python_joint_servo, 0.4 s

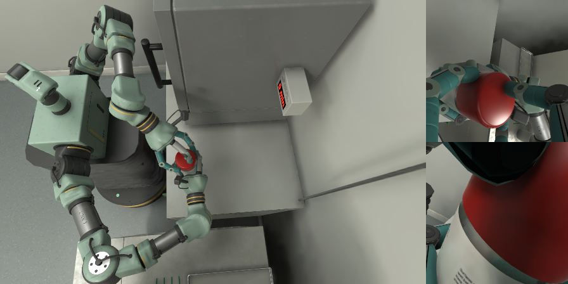R joints 122 59 -129 92 -141 -80 13, 474 -190 158, -7 100 -6, 100 7 -1, 17, tips 0 -29 143, 5 8 138, -6 8 139. L joints 141 -6 -98 81 -93 63 40, 466 -242 249, 57 -48 -67, 52 -42 74, 48, tips 0 18 142, 37 -11 145, -37 -13 146. Torso joints 198. Camera 520 -436 915, 4 35 -94, 100 -8 2
right.servo_j([2.135, 1.029, -2.252, 1.610, -2.455, -1.391, 0.218])
right.gripper.move(0.017)
right.move_thumb(0.000, -0.029, 0.143)
right.move_index(0.005, 0.008, 0.138)
right.move_middle(-0.006, 0.008, 0.139)
left.servo_j([2.457, -0.105, -1.711, 1.422, -1.626, 1.096, 0.695])
left.gripper.move(0.048)
left.move_thumb(0.000, 0.018, 0.142)
left.move_index(0.037, -0.011, 0.145)
left.move_middle(-0.037, -0.013, 0.146)
torso.move(0.198)

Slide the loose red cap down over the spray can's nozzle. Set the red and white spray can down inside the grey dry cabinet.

right.servo_j([2.147, 1.027, -2.252, 1.604, -2.458, -1.397, 0.234])
right.gripper.move(0.001)
right.move_thumb(0.000, -0.011, 0.137)
right.move_index(-0.001, -0.001, 0.134)
right.move_middle(0.002, -0.001, 0.133)
left.servo_j([2.442, -0.104, -1.725, 1.457, -1.645, 1.078, 0.736])
left.gripper.move(0.034)
left.move_thumb(0.000, 0.014, 0.140)
left.move_index(0.013, -0.008, 0.139)
left.move_middle(-0.013, -0.009, 0.139)
